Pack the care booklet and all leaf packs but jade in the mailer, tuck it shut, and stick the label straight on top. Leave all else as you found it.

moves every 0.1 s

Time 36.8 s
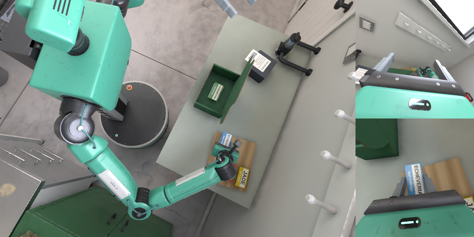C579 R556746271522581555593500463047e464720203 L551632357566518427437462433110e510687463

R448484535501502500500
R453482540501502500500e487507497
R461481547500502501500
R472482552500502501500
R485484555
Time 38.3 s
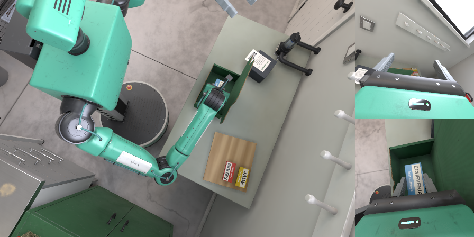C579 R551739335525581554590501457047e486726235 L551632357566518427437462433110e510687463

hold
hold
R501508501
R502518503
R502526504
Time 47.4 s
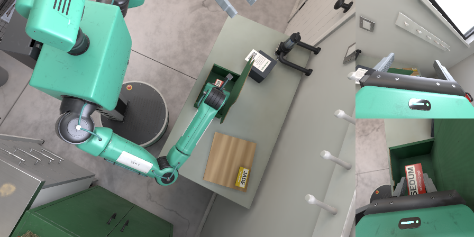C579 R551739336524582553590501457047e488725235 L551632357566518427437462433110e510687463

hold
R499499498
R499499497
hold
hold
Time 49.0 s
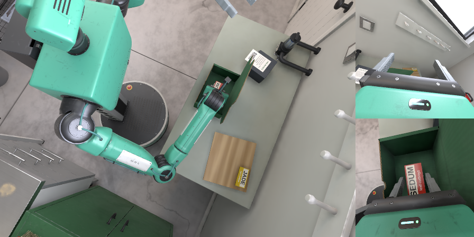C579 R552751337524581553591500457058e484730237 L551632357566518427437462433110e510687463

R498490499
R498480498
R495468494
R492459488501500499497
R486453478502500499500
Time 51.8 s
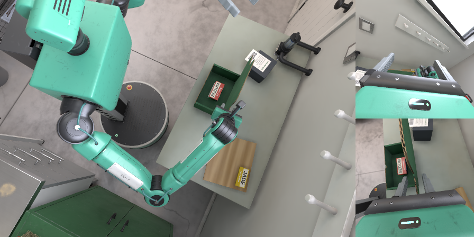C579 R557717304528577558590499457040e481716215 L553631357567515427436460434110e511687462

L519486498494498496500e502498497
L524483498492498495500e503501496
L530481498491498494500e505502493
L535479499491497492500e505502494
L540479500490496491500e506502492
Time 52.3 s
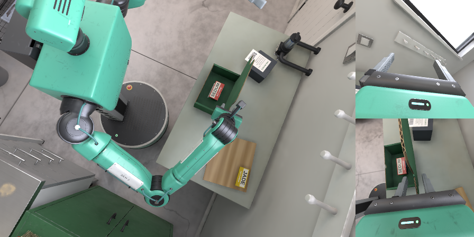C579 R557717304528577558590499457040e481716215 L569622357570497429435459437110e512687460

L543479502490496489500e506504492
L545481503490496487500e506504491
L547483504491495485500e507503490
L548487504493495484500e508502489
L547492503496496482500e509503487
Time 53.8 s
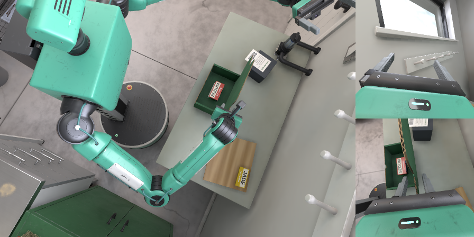C579 R557717304528577558590499457040e481716215 L618636349527458413418538457110e525686442

L495544487522516492500e511488482
L495550492524516496500e509490482
R499499500 L495554497525515499500e510490481
L494556504526515501500e508488482
L492555510527514503500e509487482
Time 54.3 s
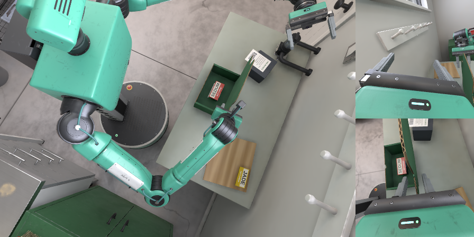C579 R557717304528577558590499457040e481716215 L616664348499500400413549501110e530680435

L492550516526512506500e507489483
L491547521525511508500e508490481
L490541524524509508500e508490483
L490536526522508509500e505490484
L489530527521506509500e506491486
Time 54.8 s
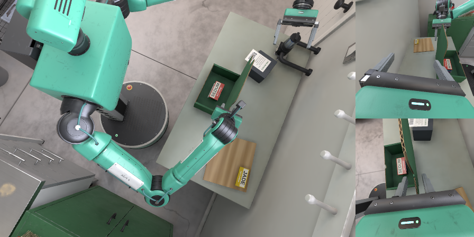C579 R557718304528577558590499457040e481716215 L612687361478540411409526534110e532675429

L490523526518505509500e505492485
L490518523516504508500e504493486
L491514520513503507500
L492509516510503506500
L493506512507502504500
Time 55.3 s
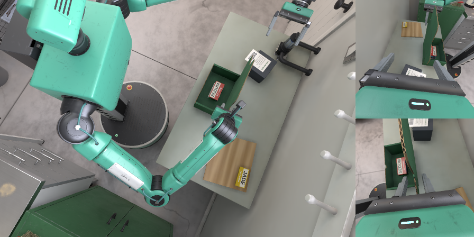C579 R557717304528577558590499457040e481716215 L608695372466555424410504543110e534672426

L494503507505501502500
hold
hold
L498499500500500500500
hold
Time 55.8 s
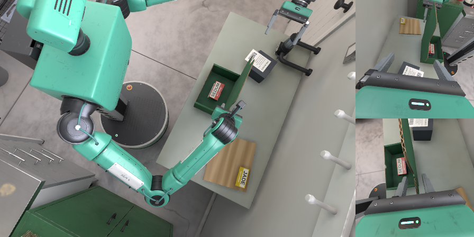C579 R557717304528577558590499457040e481716215 L608696374465557426410501543110e534672426

hold
L493501496
L486504492500500500482
L479509489
L474512485500500500480
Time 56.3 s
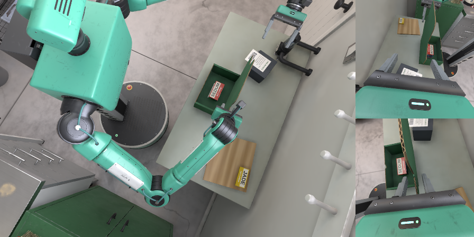C579 R557717304528577558590499457040e481716215 L602699370465558426410501543083e531675432

L480515485
L492517486500500500480
L505524486
L512530485
L508532484
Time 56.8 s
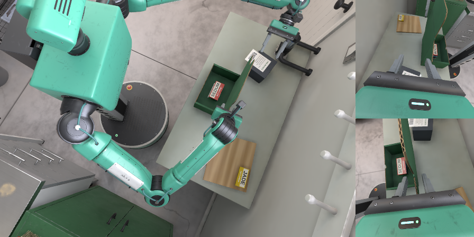C579 R557717304528577558590499457040e481716215 L602711363465557426410501543060e531681431

L499528483
L491521486
L488514490
L490507494
hold
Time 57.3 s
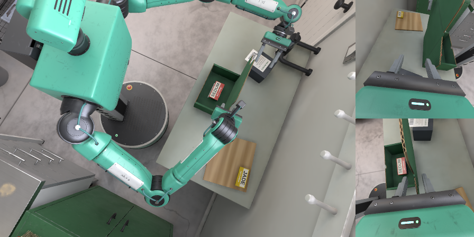C579 R557717304528577558590499457040e481716215 L599720357465558426410501543060e530687430

L498499498
L499499499
hold
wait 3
L498498500
L497497500
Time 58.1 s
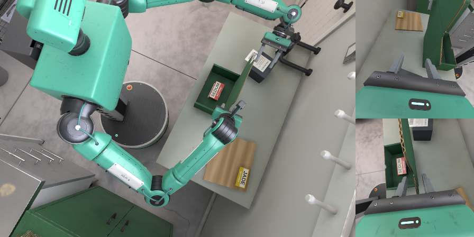C579 R557717304528577558590499457040e481716215 L599720357465558426410501543060e530687430

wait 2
L498499499
hold
R499500501500500500488
R501505504
R503509508500500500477
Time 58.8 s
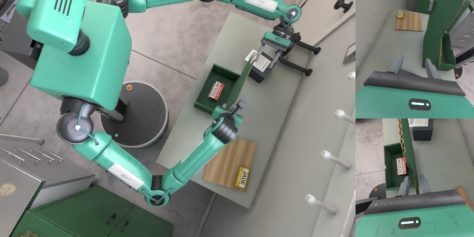C579 R557718305528577558590499457028e481716216 L599720357465558426410501543060e530687431

R503511510
R503509509
R501505504
hold
hold
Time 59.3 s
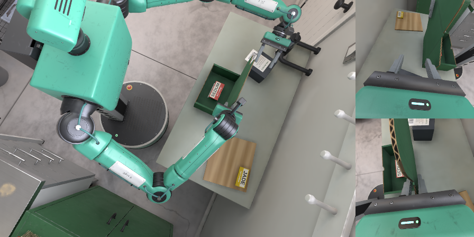C579 R559722308528577558590499457016e482718218 L599720357465558426410501543060e530687431

R499499500500500500484
R499499500
hold
hold
L497500501
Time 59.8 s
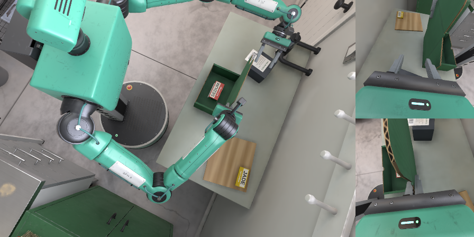C579 R559722308528577558590499457003e482718218 L599720357465558426410501543060e530687431

L493505504
L489508506
L486506508
L483502508
L478500508
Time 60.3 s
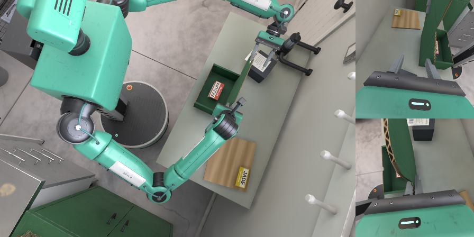C579 R559722308528577558590499457003e482718218 L592723360465558426410501543060e527689438

L473499507
L470499503
L470499496
L471499488500500501500
L474498481
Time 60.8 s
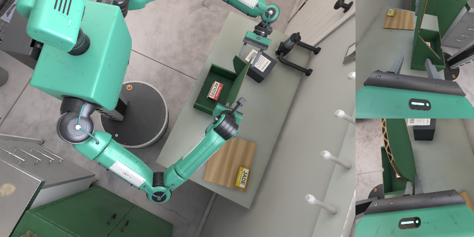C579 R559722308527577558591500458003e482718219 L578723358465558426410501543060e519691450

L480498477
L486498474
L494499472
L499499474500500500486
L499499482
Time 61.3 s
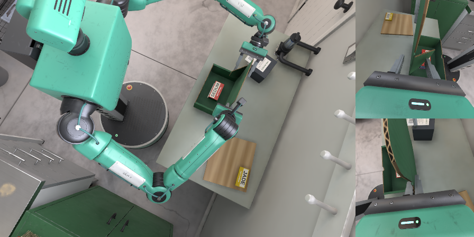C579 R559722308528577558590500457003e482718218 L575723345465558426410501543048e521693446

L497499490
hold
hold
L499499499500500500460
L499499499500500500460
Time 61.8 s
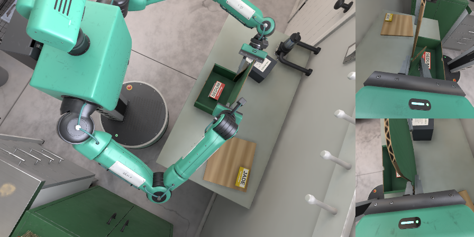C579 R559722308528577557590499457003e482718218 L574723344465558426410501543016e522693445

L499499500500500500474
hold
R499499499500501500520
R498498498
R497496497500501500522
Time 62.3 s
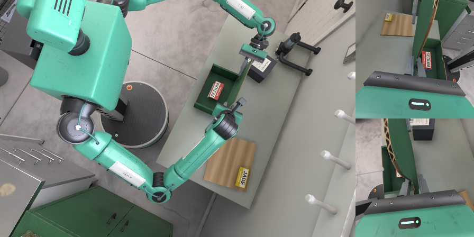C579 R559722308528577557590499457031e482718218 L574723344465558426410501544007e522693445

R496496495
R493497492501500500505
R488497485
R483497478500500500506
R480497473
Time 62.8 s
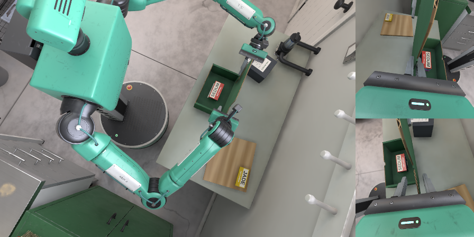C579 R554721300528577558590499457043e478718213 L574723344465557426410501544007e522693445

R478497472e478502481
R479498479
R482499489
R481500501
R477499511
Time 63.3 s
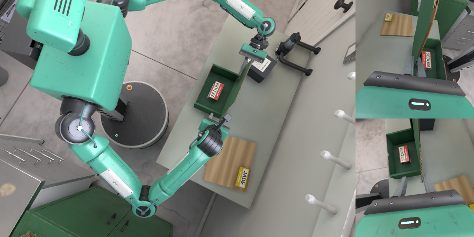C579 R544720294528577557590499456044e468719205 L574723344464558426410501544007e522693445

R477499521
R481500527
R489500531
R497500533
R505499529
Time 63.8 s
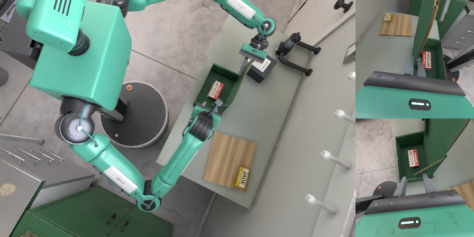C579 R538720308528577557590499456044e472721210 L574723344464558427410500545007e522693444

R509499523
R505500515 L497499500498498497500e497500505
R496503509 L493499501496499492500
R488506506 L489500503494499488500
R486509506 L487500505492499485500
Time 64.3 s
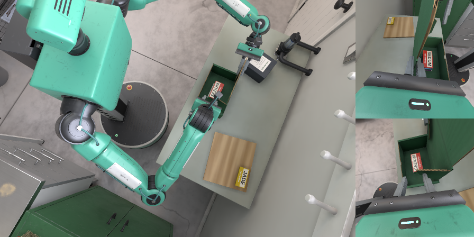C579 R537722314528577557590499456044e476722215 L571724345472557423411515543007e519693450

R486511507 L487501506492499484500
R487512507 L488502506491500483500
R488513506 L488504505491500483500
R489513505500499500500 L488505505491499483500
R489514504 L488506505491499484500e481507518
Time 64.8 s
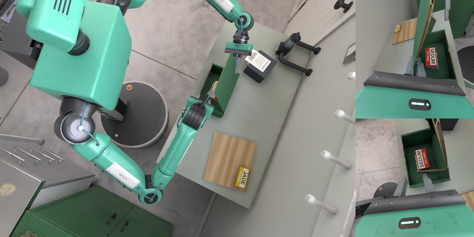C579 R531729317528577558590499457044e472726215 L566726348490551415421548538007e508698462

R490514504 L489506505491500484500
R491515504 L489507505492500484500
R492516503 L490508504492500484500
R494514502 L491508504492499485500
R495511502 L493507503493499488500
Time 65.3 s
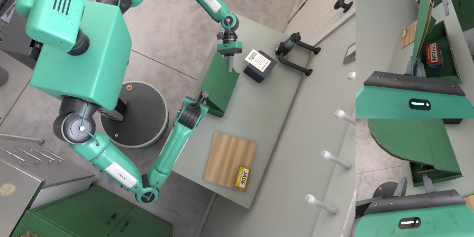C579 R527737319528577558590499457044e468730215 L561730351503540408438573530007e497702469

R497507501 L495504501496500493500
R499503500 L497502500498500497500
hold
L499500499
hold
R499499500
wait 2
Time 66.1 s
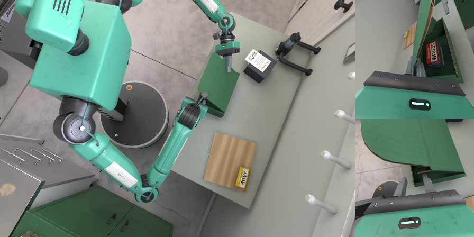C579 R527738319528577558590499457043e467731215 L560731351505537407442576528007e495704471

R496496493
R493491485500501500484
R492482481500504500500
R495472481499507501464
R502461487499511501500
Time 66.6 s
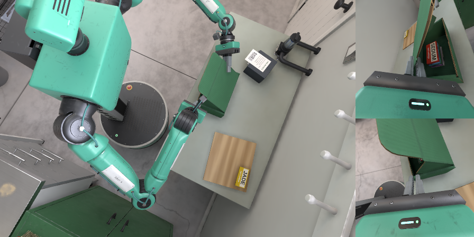C579 R525729312531577555587500450003e465728210 L560731351505538408442576528007e495704471

R509455493498515502493
R514455505498517502500
R516460517498517502500 L499499500499500500500
R518467531498519502500e550484545
R519473543497520502500e553482557
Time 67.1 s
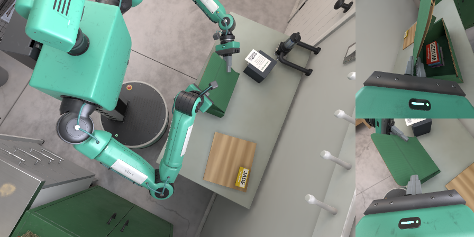C579 R533709320543581540567501426000e485718222 L560731351504538407442576528007e495704471

R518479553498518501500e550475560
R516484556498514501500e543467552
R511492550499508500500e530475544 L499499499
R507499541
R504507527
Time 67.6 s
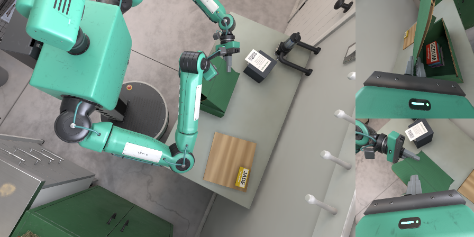C579 R540704346548582530553500415000e504706249 L560731351504537407442576528007e495704470

R501512515
R494516507
R488518505
R485522505
R485527506
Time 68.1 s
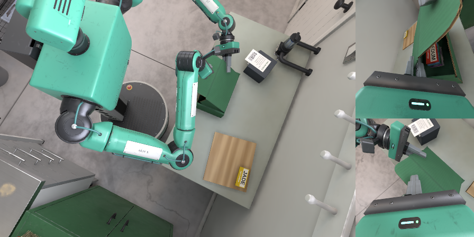C579 R536714350549582531553500415000e502711252 L559732351504537407443577529007e495704470

R490531503
R496532500
R503532496
R509530493 L501496499499499501500
R512524492 L500496499498499500500
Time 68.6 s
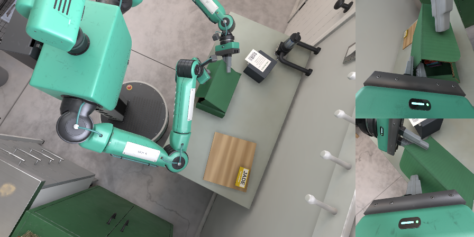C579 R538729350549581531553500415000e497719248 L560732351505538408443577528008e495704470

R511518493 L498496500498500500500
R510514493 L497497500498500499500
R510511493 L497498500498500498500
R506509495 L496500500497501497500
R502507497 L496501501497501496500
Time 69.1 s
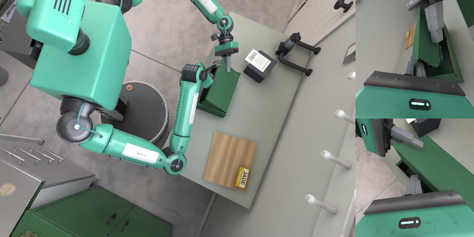C579 R542734348548582531554500416000e495721246 L560732351507534406447581526007e493706471

R499506499 L495502501498501495500
R498506499 L495503501498501495500
R497505499 L495503501497501495500
R497504500 L495503501497501495500
R495501500 L495504501497500495500
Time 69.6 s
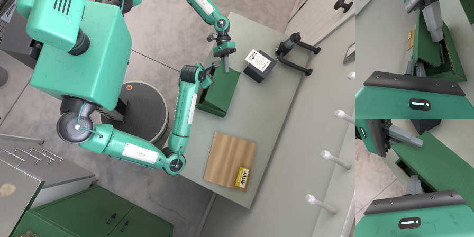C579 R540737348548582531554501416000e494722246 L559734352510529405455587522007e490709472

R493498501 L495504501498500495500
R492493502 L495504501498501495500
R492489503 L496504500498501495500
R493483502 L496504500499501496500
R495478499 L496503500499501497500
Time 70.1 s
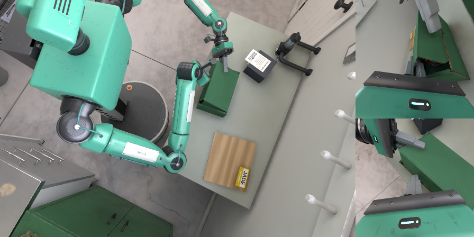C579 R537732350548582531554500416000e495721247 L558735352512526404462590519007e487712472

R499475494 L497502500499501497500
R504476489 L498502499499500498500
R510484484 L498501499499500499500
R514495482
R514503485
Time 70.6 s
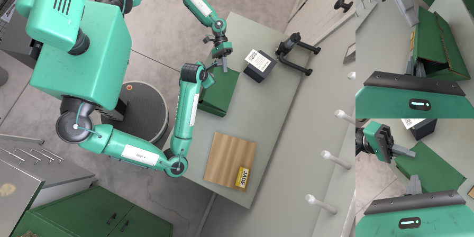C579 R542725343548582531554500416000e497716244 L557736352512524404464592519007e486713472

R510507490
R507508493
R506508495
R505507496
hold
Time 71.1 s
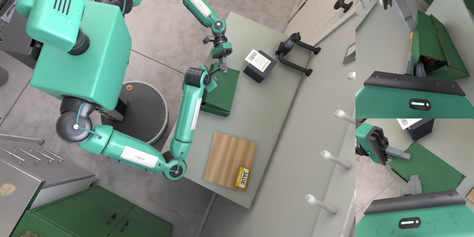C579 R545728341548582532554501416000e496717241 L557737352513525404464592519007e486714472

hold
hold
hold
L498497499499501500510
L497498499499501500522
L497499499
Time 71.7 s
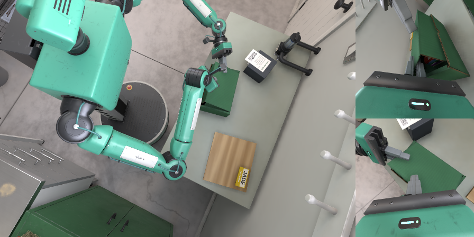C579 R545728341548582531554501416000e496717241 L557737352513524404465592519007e486714472

L497499500
L497498505
L497497511e496494506
L497495517
L498495518500500500500
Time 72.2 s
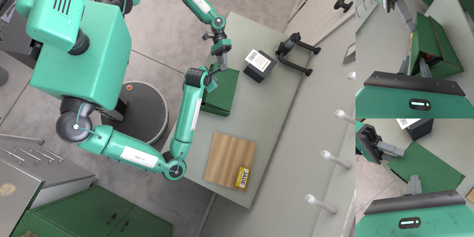C579 R545728341548582531554500416000e495717241 L556736357512524404465592518029e483712474

L498495518
L498494519
R500502499500497500500 L499494522
R501504499500493500500 L501493524
R502505498500491500500 L503491528
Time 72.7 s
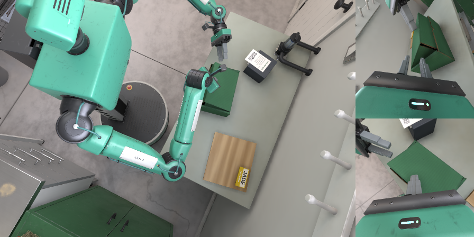C579 R545729341546582534559500419000e495717240 L556733369512524404465592518029e478707479

R501505498500491500500 L504488530
R498509499500494500500 L503482529
R494515501 L499474524
R493519501 L495466517e493473512
R493520501 L492462511
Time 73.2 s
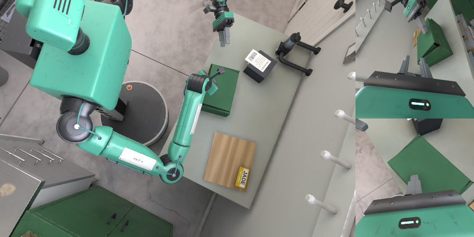C579 R544736341544582537564500423000e492720237 L556721382513524404464592518029e473696486

R494519500 L492466507
R495516499 L492474503
R497502496 L495484501
R496487492
R495472488 L499498499
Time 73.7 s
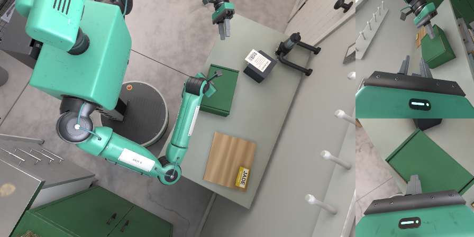C579 R543738339544582537564500423000e490722235 L554712384513524404464592518029e470688488

R495466485
R495469487
R496477490
R498487494
R498495497
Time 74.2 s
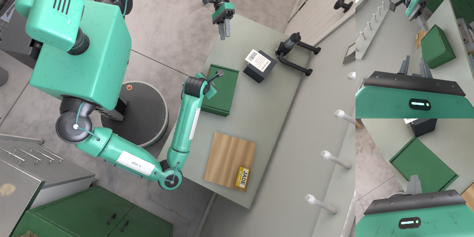C579 R541726334544582537564500423000e492716232 L554711384513524404464592518029e470688488

R498498499
hold
hold
hold
R504499493500498500500 L503502502500499504500
R509498485500496500500 L508506504499498510500
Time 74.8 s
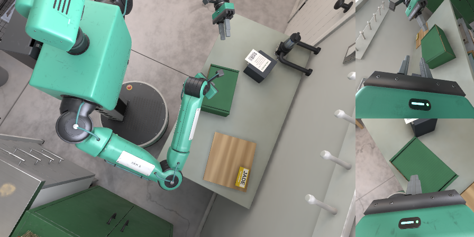C579 R542726333543582537565500424000e492715231 L555712384513524404462591518029e471689488

R517497474500491500500 L513510506498497518500
R522497466501487501500 L516512506497496525500
R524497462501485501500 L517512507496495528500
R523497463500486500500 L516512507496495530500
R518497471500491499500 L515511507496495531500
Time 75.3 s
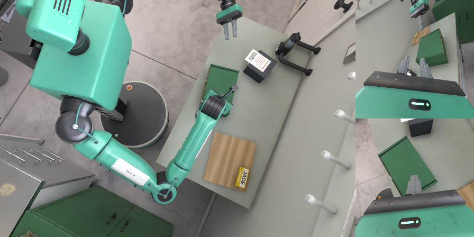C579 R554725317534582546580501440000e487710219 L563718388510523403426567508029e476695485

R511497480 L514510507496494531500
R505498490500499500500 L513509506497494530500
R501498495 L512509506497495530500
L512509505496495530500
R499499499 L512509505496494531500
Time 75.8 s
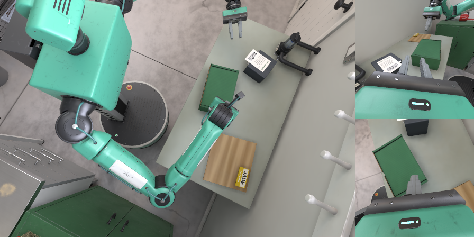C579 R557725312532582547582500443000e486709216 L571724392507520402402517496029e481698481

L512508505497494531500e512502493
L512508505497495530500e513501492
L512508505496495530500
L512509505496494530500
L512509505496494531500
